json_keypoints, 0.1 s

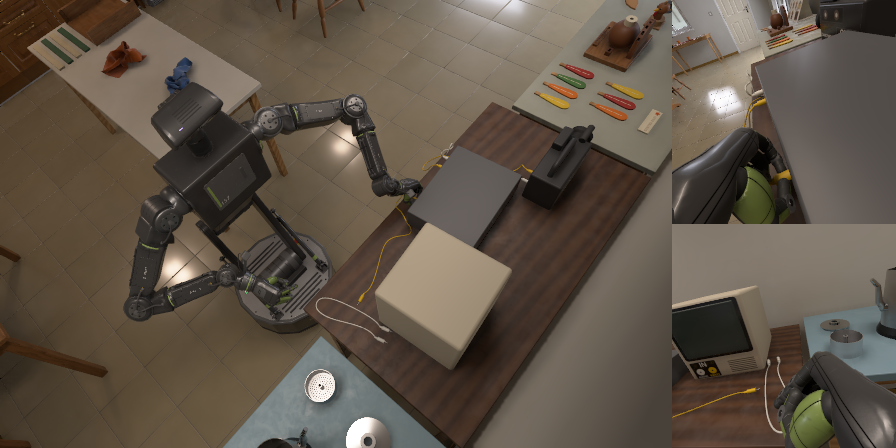R 393 -83 151, 27 72 -64, 96 -24 13, 0, tips 21 44 80, 17 48 124, 6 44 75, -10 41 66, -22 39 60. L 460 492 30, 33 3 -94, 11 -99 1, 0, tips 17 -37 106, 19 -57 108, 7 -45 63, -10 -43 56, -22 -42 50. Base. Camera 985 -235 1501, -42 27 -87, 72 68 -14
{"right": {"points": [360.5, -169.5, 227.8, 383.2, -80.4, 150.0, 402.4, -85.2, 152.7], "thumb": [21.1, 44.0, 80.2], "index": [17.2, 47.6, 124.5], "middle": [6.0, 43.5, 74.7], "ring": [-9.7, 40.5, 65.9], "little": [-21.9, 38.8, 60.1]}, "left": {"points": [420.9, 488.2, 143.1, 461.4, 482.0, 29.9, 459.1, 501.9, 29.7], "thumb": [16.8, -36.6, 105.5], "index": [18.5, -56.6, 107.7], "middle": [6.8, -44.7, 63.2], "ring": [-10.0, -43.2, 55.8], "little": [-21.9, -42.0, 50.5]}, "base": [0.0, 0.0, 0.000]}

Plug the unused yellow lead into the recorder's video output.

{"right": {"points": [360.7, -169.5, 227.6, 383.3, -80.4, 149.9, 402.5, -85.2, 152.6], "thumb": [21.4, 44.5, 80.2], "index": [16.7, 47.8, 124.5], "middle": [6.0, 43.9, 74.8], "ring": [-9.7, 40.6, 65.8], "little": [-22.1, 38.4, 60.8]}, "left": {"points": [419.8, 488.7, 144.5, 460.9, 482.5, 31.4, 458.6, 502.4, 31.3], "thumb": [16.8, -35.6, 105.5], "index": [18.5, -55.6, 107.7], "middle": [6.8, -44.8, 63.2], "ring": [-10.1, -43.4, 55.7], "little": [-21.6, -42.0, 50.4]}, "base": [-0.2, 0.0, 0.000]}
